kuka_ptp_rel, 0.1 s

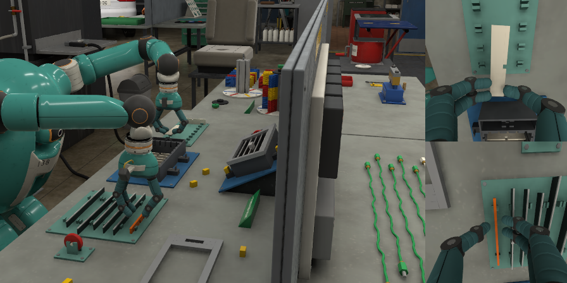R joints 118 77 -88 77 -75 90 25, 580 -363 43, -5 -1 -100, -100 1 5, 19, tips 0 -19 145, 12 17 147, -12 17 147. L joints 120 74 -81 112 -76 86 59, 478 192 45, 0 0 -100, 100 -9 0, 17, tips 0 19 130, 12 -15 130, -12 -14 131. Torso joints 372. Base. Camera 972 -1312 554, -21 92 -32, 97 22 0

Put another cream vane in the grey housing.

R: PTP_REL {A1 1.11, A2 0.28, A3 0.66, A4 -0.13, A5 0.05, A6 1.33, A7 -0.68}
R: GRIP(20.9)
L: PTP_REL {A1 0.15, A2 0.87, A3 0.83, A4 1.11, A5 -0.49, A6 -0.36, A7 -3.07}
L: GRIP(1.9)
